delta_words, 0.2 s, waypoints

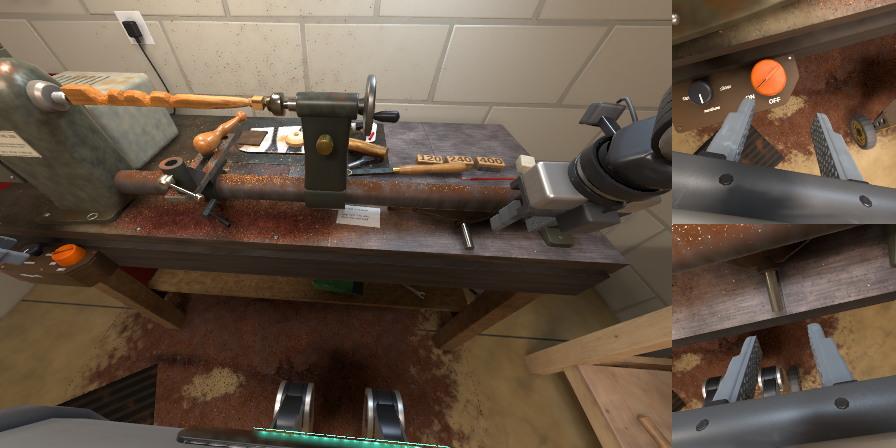R 282 261 232, 3 94 34, 100 -1 -7, 45. L -596 338 234, 17 94 30, 85 1 -52, 54. Camera 1226, 0 75 66, 100 0 0

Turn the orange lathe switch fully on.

R right 0 L right 6 up 27 near 17 ccw 6 tipright 1
